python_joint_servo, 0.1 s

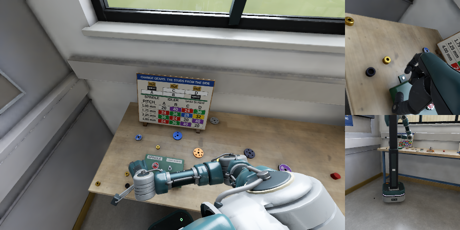R joints 20 27 -74 115 -9 -80 70, 358 36 902, 1 0 -100, 99 15 1, 27, tips 16 17 107, 16 76 108, 6 43 73, -10 41 64, -21 39 56. Torso joints 887. Base. Head -25 51. Camera 121 -35 1602, 57 -26 -78, -42 -91 0
arm.servo_j([0.341, 0.464, -1.299, 2.000, -0.160, -1.397, 1.217])
arm.gripper.move(0.027)
arm.move_thumb(0.016, 0.017, 0.107)
arm.move_index(0.016, 0.076, 0.108)
arm.move_middle(0.006, 0.043, 0.073)
arm.move_ring(-0.010, 0.041, 0.064)
arm.move_little(-0.021, 0.039, 0.056)
torso.move(0.887)
base.move(0.000, 0.000, 0.000)
head.move(-0.429, 0.894)

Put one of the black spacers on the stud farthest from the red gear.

arm.servo_j([0.374, 0.380, -1.357, 1.911, -0.144, -1.325, 1.145])
arm.move_thumb(0.015, 0.017, 0.106)
arm.move_middle(0.006, 0.044, 0.074)
arm.move_ring(-0.010, 0.041, 0.065)
arm.move_little(-0.021, 0.039, 0.058)
torso.move(0.886)
